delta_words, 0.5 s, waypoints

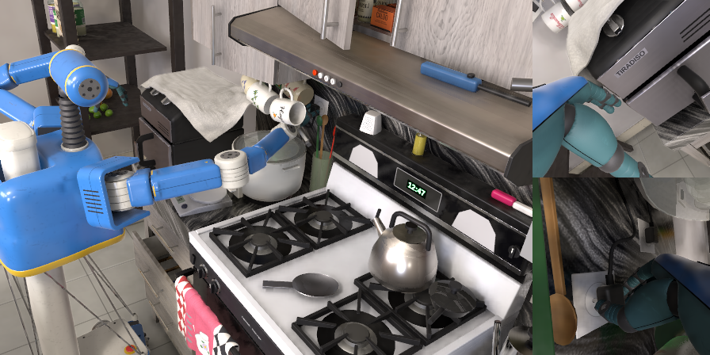R 209 756 1803, 70 -42 57, -31 54 78, 21, tips 35 41 121, 17 82 125, 1 71 127. L -546 783 1809, 0 100 0, -78 0 -62, 96, tips 15 12 123, 21 -106 124, 4 -106 125. Base. Camera 1000, 2 51 86, 100 -4 0

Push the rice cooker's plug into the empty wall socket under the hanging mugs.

R right 7 away 5 tipaway 0 close 15t491525488i502487499m502484494 L right 0 tipaway 0 B500500500
